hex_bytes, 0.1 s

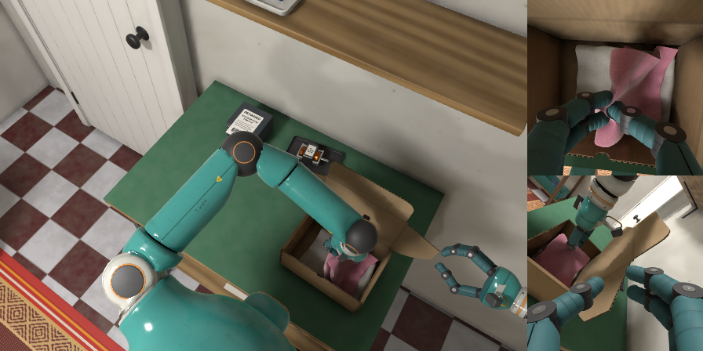R 407 905 321, -73 26 63, 24 -77 59, 22, tips 0 -20 145, 12 19 147, -12 20 146. L 208 1055 396, 2 98 22, 82 11 -56, 0, tips 0 2 144, 12 -10 146, -12 -13 144. Base. Camera 2007, 0 86 51, 100 0 0

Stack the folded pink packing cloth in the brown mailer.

800800800800800800D218008008008008008008008008007E977B8A488B7FE800FFF800800800800800800800800800800800800
